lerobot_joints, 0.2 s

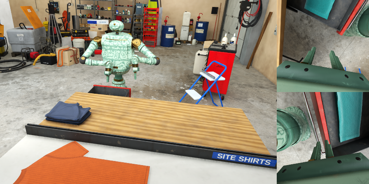R joints 60 24 -109 127 68 -110 57, 259 -69 833, 23 0 -97, 97 -1 23, 14. L joints 35 54 -41 128 105 -132 22, 369 279 946, 7 6 -100, -98 -17 -8, 47. Torso joints 375. Base. Camera 2447 598 1697, -91 -12 -40, -15 99 3
{"right_j1.pos": 60.5, "right_j2.pos": 24.1, "right_j3.pos": -108.8, "right_j4.pos": 127.1, "right_j5.pos": 67.8, "right_j6.pos": -110.2, "right_j7.pos": 57.1, "right_grip.pos": 13, "left_j1.pos": 35.4, "left_j2.pos": 54.4, "left_j3.pos": -40.5, "left_j4.pos": 127.6, "left_j5.pos": 105.3, "left_j6.pos": -131.7, "left_j7.pos": 22.1, "left_grip.pos": 43, "t1.pos": 374.6, "forward.pos": 0.0, "left.pos": 0.0, "turn_left.pos": 0.0}

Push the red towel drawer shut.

{"right_j1.pos": 67.1, "right_j2.pos": 21.3, "right_j3.pos": -115.5, "right_j4.pos": 126.8, "right_j5.pos": 67.9, "right_j6.pos": -104.5, "right_j7.pos": 60.5, "right_grip.pos": 8, "left_j1.pos": 35.5, "left_j2.pos": 55.0, "left_j3.pos": -40.1, "left_j4.pos": 127.3, "left_j5.pos": 106.0, "left_j6.pos": -131.1, "left_j7.pos": 23.1, "left_grip.pos": 43, "t1.pos": 374.2, "forward.pos": 0.0, "left.pos": 0.0, "turn_left.pos": 0.0}
